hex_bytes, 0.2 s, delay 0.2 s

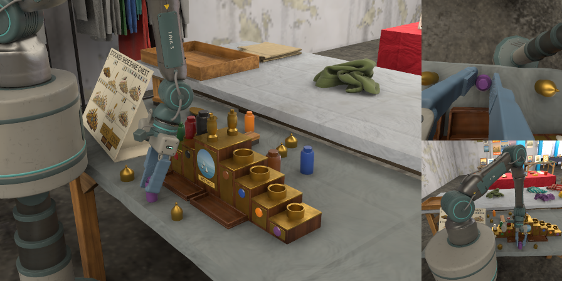R -182 579 1121, -34 93 -17, -42 1 91, 29. Base. Camera 1340, -1 38 92, 100 3 0

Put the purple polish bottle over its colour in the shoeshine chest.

8187F97B1800800800FFC800800800
